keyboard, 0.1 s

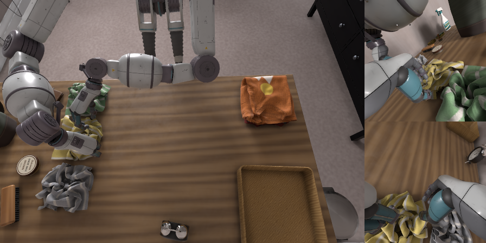R -449 791 249, -40 91 13, 87 41 -27, 34, tips 21 31 153, 30 85 155, 6 85 155. L -476 808 382, -13 96 -26, 45 30 84, 35, tips 21 -30 153, 30 -85 154, 6 -86 155. Base. Camera 1641, -5 91 41, 100 6 0

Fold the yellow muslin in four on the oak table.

R> a2 f6 w2 L> a1 f3 s1 k1 x1
